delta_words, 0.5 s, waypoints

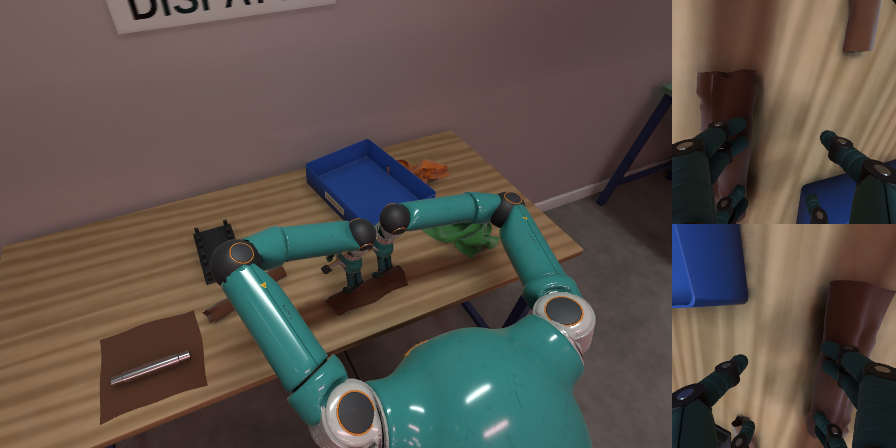R 102 912 742, -19 95 27, 55 32 -77, 81, tips 0 -49 145, 12 48 147, -12 50 146. L 19 910 687, -19 95 26, -55 -32 77, 80, tips 0 49 145, 12 -49 147, -12 -47 146. Base. Camera 977, 1 72 69, 100 -1 0

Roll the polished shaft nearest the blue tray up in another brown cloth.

R right 9 up 6 near 12 tipnear 1 ccw 1 tipright 1 close 1t500500500i500500500m500498500 L right 10 up 6 near 16 tipnear 2 ccw 2 tipright 1 open 1t500500500i500501500m500500500
